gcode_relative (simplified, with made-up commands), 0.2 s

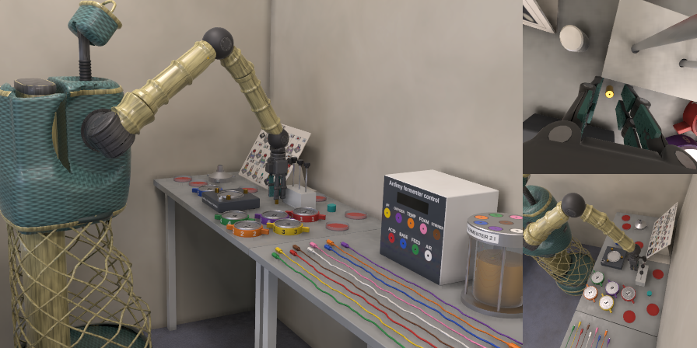R 786 -122 46, 0 1 -100, -6 -100 -1, 34. Base. Camera -618 -2487 780, 48 85 -23, 87 -49 2

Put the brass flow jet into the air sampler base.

G91 G1 X0.1 Y-0.1 Z-8.8
